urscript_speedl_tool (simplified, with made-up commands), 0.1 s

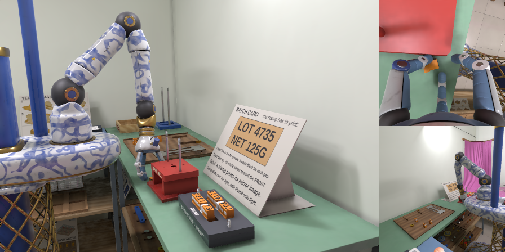R -165 396 1133, 2 94 -34, -100 3 1, 44, tips 0 -30 146, 26 15 146, -26 15 147. Base. Camera 422, -1 18 98, 100 3 0

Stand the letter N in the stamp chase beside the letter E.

speedl(in_tool([-0.041, 0.027, -0.015, -0.24, -0.30, 0.20]), a=5)
rq_move(176)
set_thumb([0.000, 0.000, 0.000])
set_index([0.000, 0.000, 0.000])
set_middle([0.000, 0.000, 0.000])
set_base([0.000, 0.000, 0.00])
